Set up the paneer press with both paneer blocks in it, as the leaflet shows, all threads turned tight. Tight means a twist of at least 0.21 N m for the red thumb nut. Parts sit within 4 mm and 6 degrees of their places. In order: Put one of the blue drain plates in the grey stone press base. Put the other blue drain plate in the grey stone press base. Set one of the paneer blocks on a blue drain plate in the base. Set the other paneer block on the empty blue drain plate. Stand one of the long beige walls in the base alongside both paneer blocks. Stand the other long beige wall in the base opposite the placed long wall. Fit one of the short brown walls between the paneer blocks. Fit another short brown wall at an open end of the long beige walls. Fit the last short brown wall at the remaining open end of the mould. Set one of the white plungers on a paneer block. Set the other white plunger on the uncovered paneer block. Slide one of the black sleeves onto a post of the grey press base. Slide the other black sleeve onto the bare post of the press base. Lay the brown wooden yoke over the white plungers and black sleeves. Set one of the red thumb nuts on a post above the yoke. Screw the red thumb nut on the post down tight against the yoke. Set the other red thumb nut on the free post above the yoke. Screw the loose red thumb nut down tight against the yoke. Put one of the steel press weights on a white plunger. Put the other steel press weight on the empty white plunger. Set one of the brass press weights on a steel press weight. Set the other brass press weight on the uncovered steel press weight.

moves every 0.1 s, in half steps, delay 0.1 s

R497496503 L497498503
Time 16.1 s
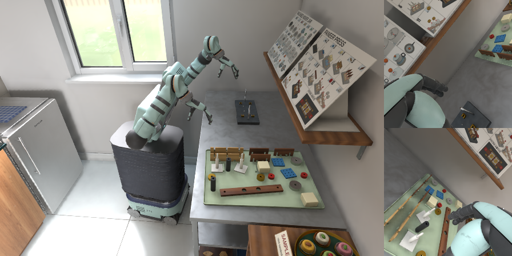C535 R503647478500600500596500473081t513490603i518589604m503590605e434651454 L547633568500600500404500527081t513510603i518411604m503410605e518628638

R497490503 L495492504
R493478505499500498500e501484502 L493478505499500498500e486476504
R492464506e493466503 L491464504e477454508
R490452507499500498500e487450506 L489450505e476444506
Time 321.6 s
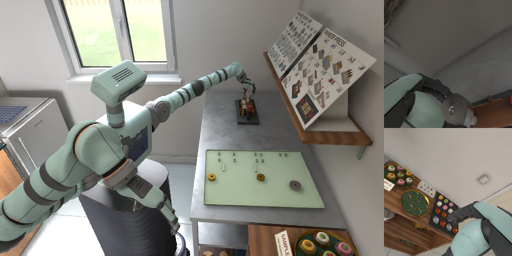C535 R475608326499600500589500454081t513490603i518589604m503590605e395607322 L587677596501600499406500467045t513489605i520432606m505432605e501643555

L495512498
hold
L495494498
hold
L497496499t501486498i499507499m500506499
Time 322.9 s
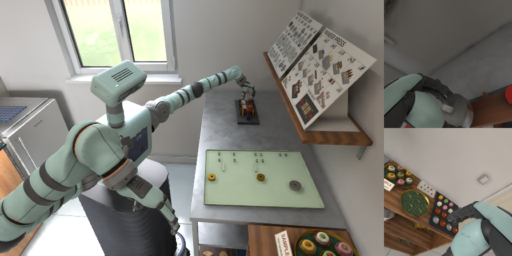C535 R475608326499600500589500454081t513490603i518589604m503590605e395607322 L587681596501600499406500467053t513493605i520428606m505428606e500645555

L495476498
L497456493
L503446466500502500500
L507446436500506500500
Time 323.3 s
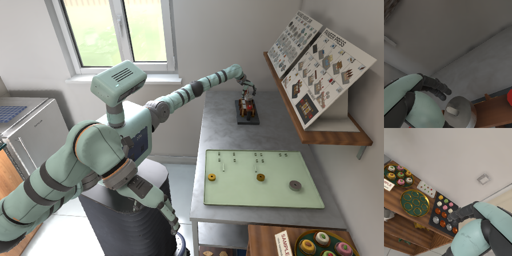C535 R475608326499600500589500454081t513490603i518589604m503590605e395607322 L587677596501600499406500467066t513500605i520422606m505422606e500643555

L508470414500510500500e476486519
L509496400500512500500
L510512398498514501500
L510518398497512499500
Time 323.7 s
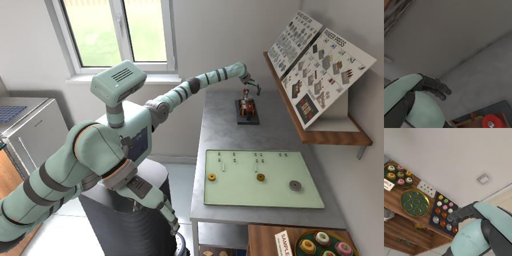C535 R475608326499600500589500454081t513490603i518589604m503590605e395607322 L589671578500600500404500473066t513501605i520422606m505422606e496640559

L512522397497512499500
L512520397498512501500
L512520397500512500500
L512520397499512498500
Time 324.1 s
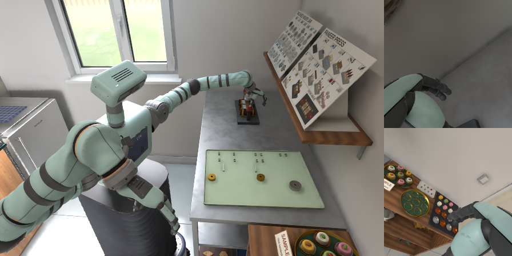C535 R475608326499600500589500454081t513490603i518589604m503590605e395607322 L592676555500600500402500482066t513501605i520422606m505422606e497643558

L512520397497512499500
L511522399497512499500
L511520399497512499500
L511520399500512500500
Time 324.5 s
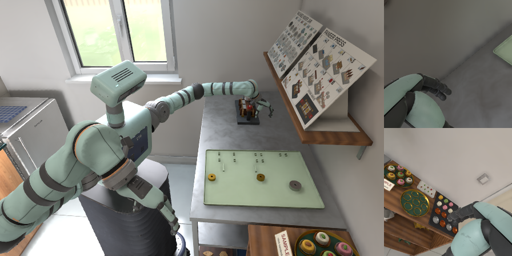C535 R475608326499600500589500454081t513490603i518589604m503590605e395607322 L596682530500600499400500492066t513501605i520422606m505422606e504650552

L513520399500510500500
L513520399500510500500
L511520399499512498500
L511520399499512498500
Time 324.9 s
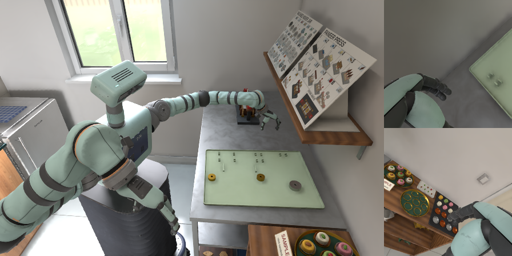C535 R475608326499600500589500454081t513490603i518589604m503590605e395607322 L599687510500600500400500499066t513501605i520422606m505422606e511655544

L511520399498512501500
L512520401498510501500
L513520400499510498500
L513520399499512498500
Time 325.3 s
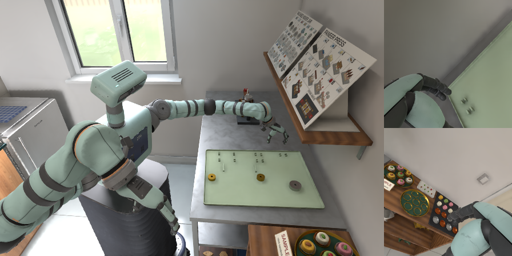C535 R475608326499600500589500454081t513490603i518589604m503590605e395607322 L602692487499600500400499508066t513501605i520422606m505422606e518661530

L511522399500512500500
L512522401500512500500
L512520401499512498500
L512520401499510498500
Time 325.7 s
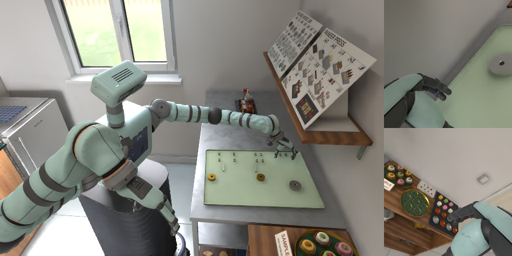C535 R475608326499600500589500454081t513490603i518589604m503590605e395607322 L606698464499600500401499517066t513501605i520422606m505422606e524665513

L510522404499512498500
L510522408501514497500
L507522427
L505520452499502498500
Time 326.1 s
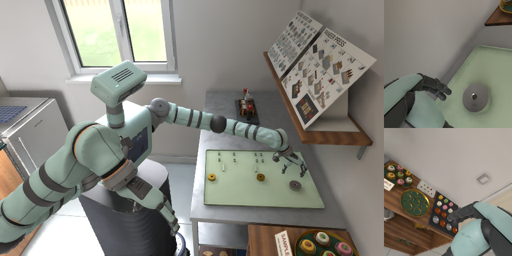C535 R475609326500600500589500454081t513490603i518589604m503590605e395607322 L609704442500600500404500526066t513501605i520422606m505422606e526664493

L501512478
hold
hold
hold
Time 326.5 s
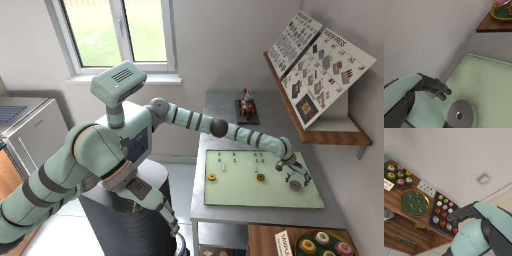C535 R475609326500600500589500454081t513490603i518589604m503590605e395607322 L610707435500600500404500527066t513501605i520422606m505422606e526663484

hold
hold
L497498503
L499498507
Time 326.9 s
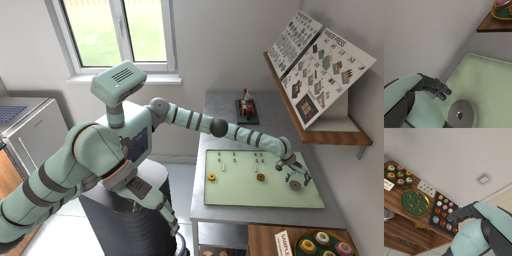C535 R475609326500600500589500454081t513490603i518589604m503590605e395607322 L610707435500600500404500527066t513501605i520422606m505422606e526663485

hold
hold
hold
L498514501
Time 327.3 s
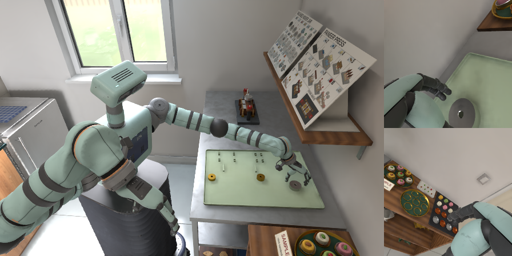C535 R475608326500600500589500454081t513490603i518589604m503590605e395607322 L610707436500600500404500527066t513501605i520422606m505422606e526663485

L498528501
L496522502
L496512502
hold
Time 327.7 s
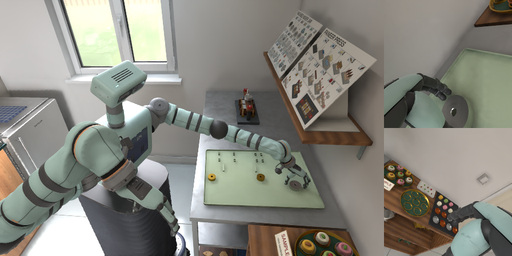C535 R475609326500600500589500454081t513490603i518589604m503590605e395607322 L610712436500600500404500527066t513501605i520422606m505422606e525664483

hold
L496496502
hold
Lt499498500i500501500m500502500
L496498502t499493500i500507500m500508500
L496500502t500489500i500510500m500512500
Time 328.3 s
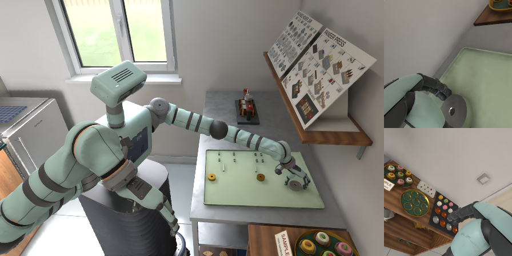C535 R475609326500600500589500454081t513490603i518589604m503590605e395607322 L610713436500600500404500527066t513500605i520422606m505422606e525664483

Lt500490500i500510500
Lt500497500i500503500
Lt500502500m500501500
Lt500491499i499503499m500505498
Lt501480497i499509498m500510497
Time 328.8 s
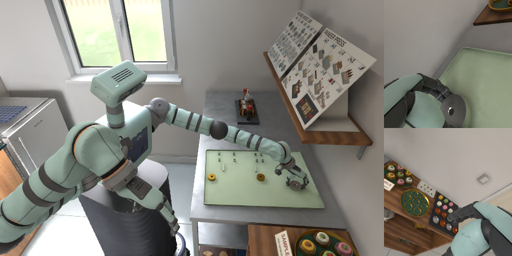C535 R475609326500600500589500454081t513490603i518589604m503590605e395607322 L610713435500600500404500527049t513493605i520431606m505432606e525664482

L495494504t502472494i499513498m500513496
L494484502t502474495
L496472502t502473494i499514498m500516496
L497462503t501475495m500515497
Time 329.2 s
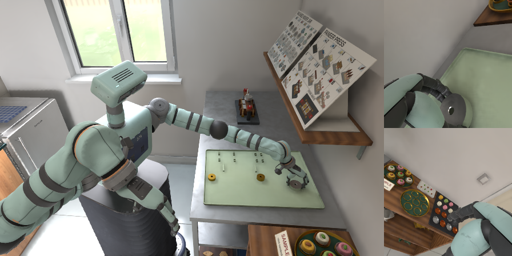C535 R475609326499600500589501454081t513490603i518589604m503590605e395607322 L610712435500600500404500527044t513490605i520433605m505433605e525664483

L496456502t501478496i499512498m499513497
L496470502t501481497i499510499m499511498
L496486502t501484498i499508499m500510498
Lt500486498i499507499m500508498
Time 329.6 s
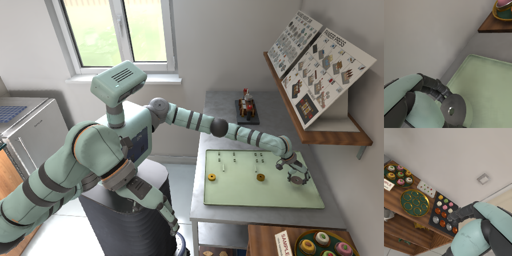C535 R475608326500600500589500454081t513490603i518589604m503590605e395607322 L610706436500600500404500527044t513490605i520433605m505433605e526662485

Lt500488498i499506499
Lt500488499m500507499 B499501500
Lt500485498m500508498 B495506500
Lt501481498i499508500m500509498 B487517500
Lt501480497i499508499m500510497 B478528499
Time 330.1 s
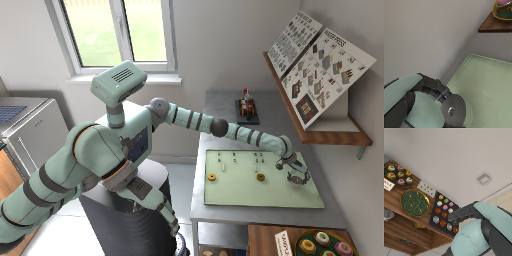C535 R475609326499600501589501454081t513490603i518589604m503590605e395607323 L610706436500600501404500527045t513491604i520434605m505434605e526662486

Li499509499m500510498 B471537499
Lt501482498 B467542500
B466544500
B468541499
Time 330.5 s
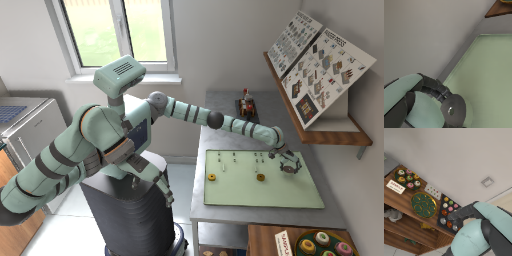C535 R470608347500600500589500454081t513490603i518589604m503590605e391607343 L606705456501600500404501527045t513491605i520434605m505434606e522662506

Lt500483498i499507499m500509498 B472535499
B479526500
B489514500
hold
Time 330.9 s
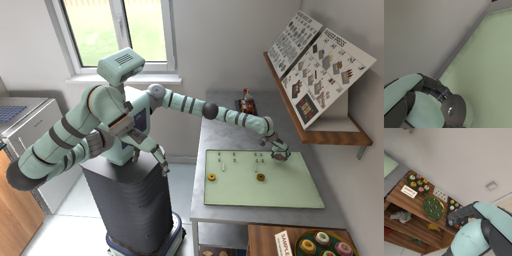C535 R467608367500600500589500454081t513490603i518589604m503590605e387607362 L602706476500600500404500527045t513491605i520434605m505434606e519662524

hold
hold
hold
hold
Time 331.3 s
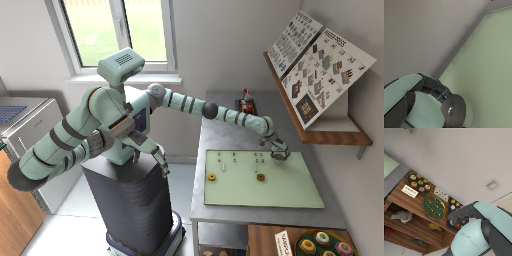C535 R467609365499600501589501454081t513490603i518589604m503590605e387607363 L602706475500600501404500528045t513491605i520434605m505434606e519662525

hold
hold
hold
hold
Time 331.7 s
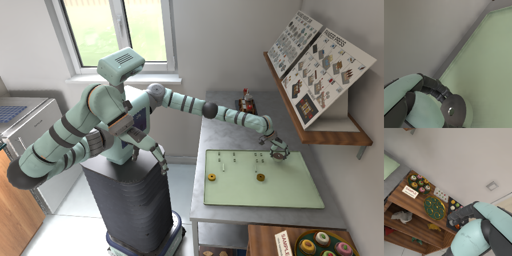C535 R466608368500600500589500454081t513490603i518589604m503590605e387607364 L602706477501600500404501528045t513491605i520434605m505434606e519662526

hold
L492474527
L491458554
L489456579500498500500
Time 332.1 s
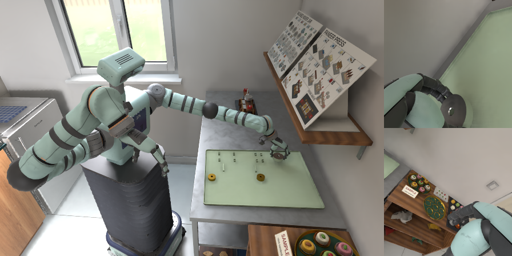C535 R467609366499600500589501454081t513490603i518589604m503590605e387607363 L602704478501600500404501527045t513491605i520434605m505434606e519663528

L488460599500496500500
L486464604498496501500
L487464606501496502500
L487464606501496502500
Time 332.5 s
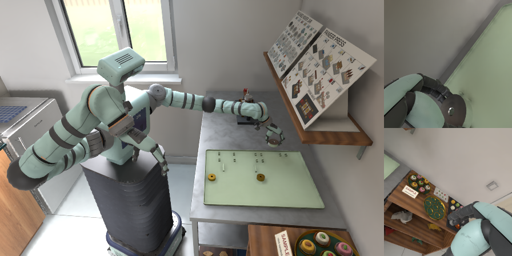C535 R466608367500600500589500454081t513490603i518589604m503590605e387607363 L600696497501600500403501525045t513491605i520434605m505434606e518664547

L487466606500496500500
L487466606500496500500
L487466606501496502500
L486466604501496502500
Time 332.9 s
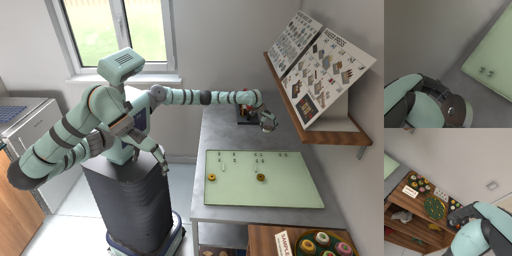C535 R466608367500600500589500454081t513490603i518589604m503590605e387607363 L598689521501600500403501522045t512491605i520434605m505434606e513662565

L486466604500496500500
L486466604500496500500
L488466603501496502500
L487464601501496502500
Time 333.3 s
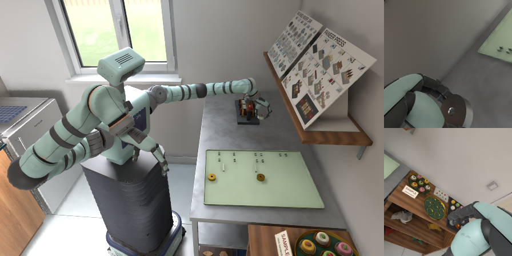C535 R467608367500600500589500454081t513490603i518589604m503590605e387607363 L595683544501600500402501519045t512491605i520434605m505434606e507657579

L487464601500496500500
L486466602500496500500
L486466602502496499500
L487466601502496499500
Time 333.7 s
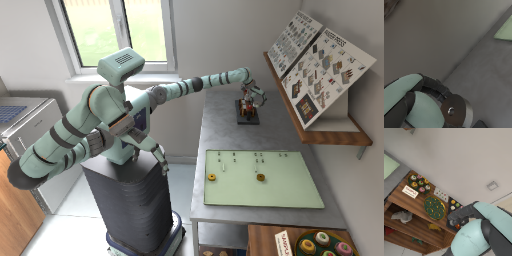C535 R467608367500600500589500454081t513490603i518589604m503590605e387607363 L593676567500600499401500517045t512491605i520434605m505434606e501651588

L487466601500496500500
L486466602500496500500
L486468602503494501500
L487472601503494501500
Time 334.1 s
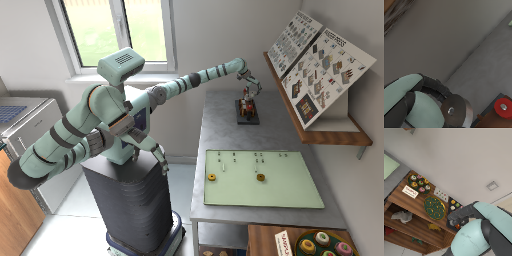C535 R467608367500600500589500454081t513490603i518589604m503590605e387607363 L591670590500600499401500514045t512491605i520434605m505434606e498646592

L489484594502496499500
L489506566t501484498i500507499
L492522536
L496516515
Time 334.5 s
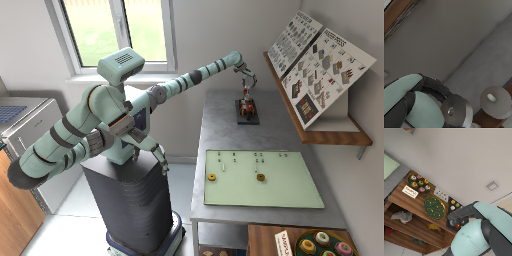C535 R467608367500600500589500454081t513490603i518589604m503590605e387607363 L589668610500600499401501511045t512491605i520434605m505434606e500642590

L496502502
hold
hold
hold
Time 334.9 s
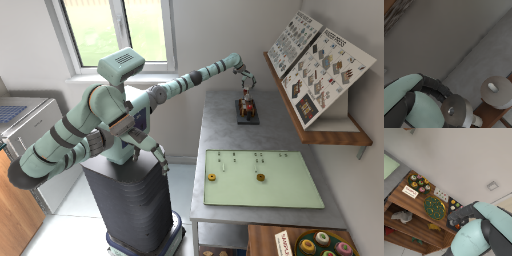C535 R467608367499600500589500454081t513490603i518589604m503590605e387607363 L589671613500600500401500511045t513491605i520434605m505434606e500643590

hold
L494494496
hold
L494492496
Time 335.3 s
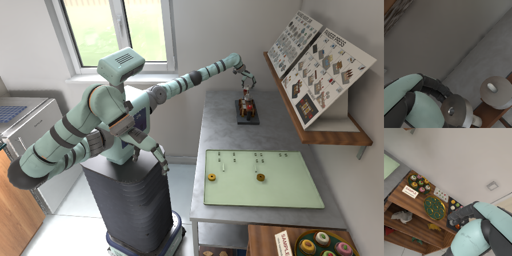C535 R467608367499600500589500454081t513490603i518589604m503590605e387607363 L588671612500600500401500511045t513491605i520434605m505434606e500643590

hold
L497494497
hold
L497496499
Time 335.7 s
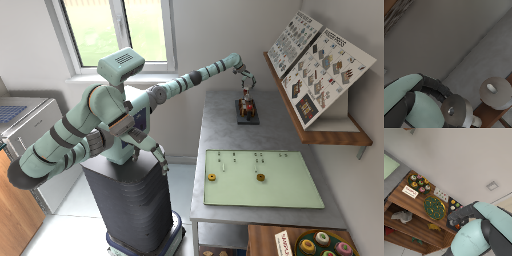C535 R467608367499600500589500454081t513490603i518589604m503590605e387607363 L588671612500600500401500511045t513491605i520434605m505434606e500643590

L499498498504500498500
L499500498
L497498499
L496500500
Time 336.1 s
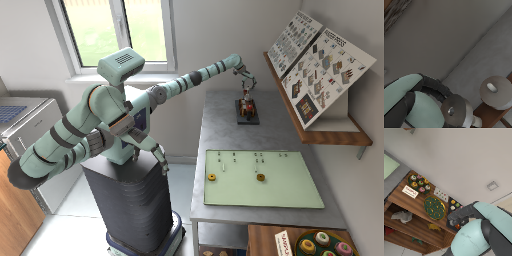C535 R467608367499600500589500454081t513490603i518589604m503590605e387607363 L589672612501600502401501511045t513491605i520434605m505434606e500643590

L495506498
L495512498
L496522500
L497528499
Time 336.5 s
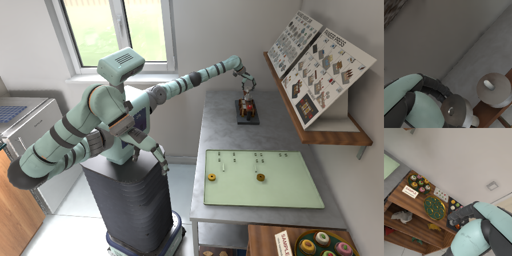C535 R467608367499600500589500454081t513490603i518589604m503590605e387607363 L589675612501600502401501511045t513491605i520434605m505434606e499645591

L497528497
L495520498
L496506500502500499500
hold
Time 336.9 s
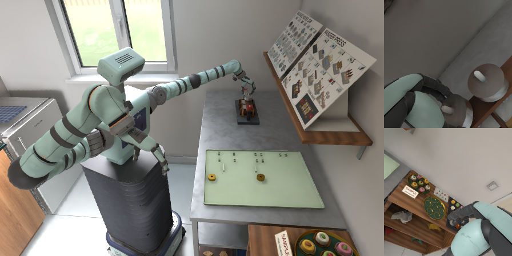C535 R467608367499600500589500454081t513490603i518589604m503590605e387607363 L589682612501600502401501511045t513491605i520434605m505434606e498648591

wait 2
L497496497t501491500i499504500m500505499
Lt500499500i500501500m500501500
Lt500501500i500499500m500499500
L496496500t500501500i500498500m500498500
Lt500501500i500497500m500498500
Lt500502500i500497500m500497500
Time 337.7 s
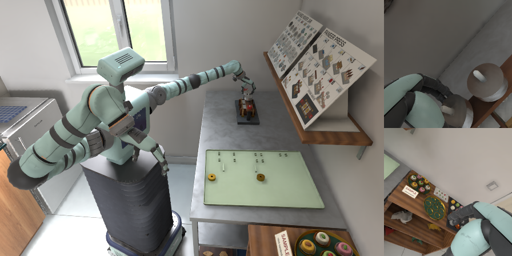C535 R466608367499600500589500454081t513490603i518589604m503590605e387607363 L589682612501600502401501511049t513494605i520432605m505432606e498649592

Lt500507500i500492500m500491500
L497492497t500506500i500492500m500491500
L497476497
L495458493
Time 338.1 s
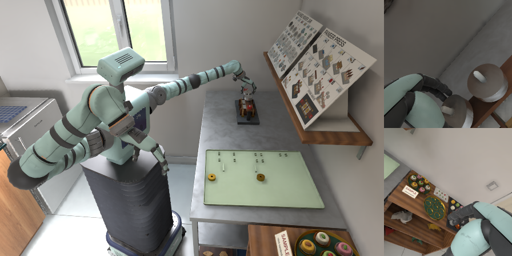C535 R467608367499600500589500454081t513490603i518589604m503590605e387607363 L589681612501600502401501511063t513499605i520424605m505423606e498649592

L493446468
L490448437
L488468413500502500500
L487494401498504501500e483496516
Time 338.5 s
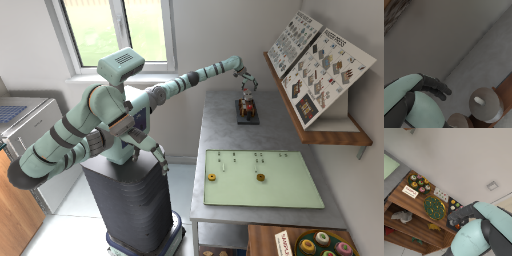C535 R466608367499600500589500454081t513490603i518589604m503590605e387607363 L588671602501600503401501511065t513500605i520423605m505422606e496645594

L488512396498504501500
L487520395498504501500
L488522396496504500500
L486522397496504500500
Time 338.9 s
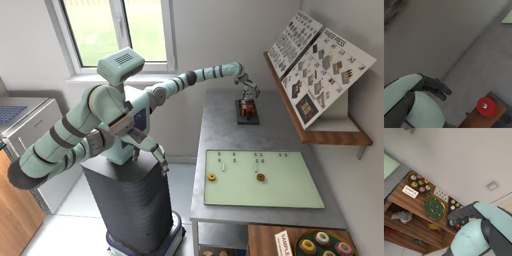C535 R467608367499600500589501454081t513490603i518589604m503590605e387607363 L586674580501600503401500514065t513500605i520423605m505422606e492645597

L486520397498504501500
L488520396498504501500
L488522398497504499500
L488522398497504499500
